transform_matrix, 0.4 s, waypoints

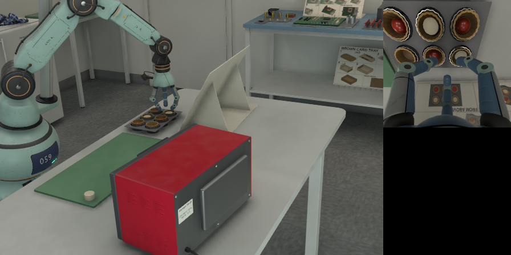R 361 367 820, 1 0 -100, 51 86 1, 43, tips 0 -30 147, 26 15 147, -25 15 147. Base. Camera 1295 -1247 1520, -42 82 -40, 90 43 -5
matrix: -0.858 0.513 0.006 0.361 0.513 0.858 0.004 0.367 -0.004 0.006 -1.000 0.820; gripper: 0.043; thumb: 0.000 -0.030 0.147; index: 0.026 0.015 0.147; middle: -0.025 0.015 0.147
base: 0.000 0.000 0.000

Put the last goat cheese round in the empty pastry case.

matrix: -0.858 0.514 0.004 0.380 0.514 0.858 0.001 0.221 -0.003 0.003 -1.000 0.820; gripper: 0.044; middle: -0.026 0.015 0.147
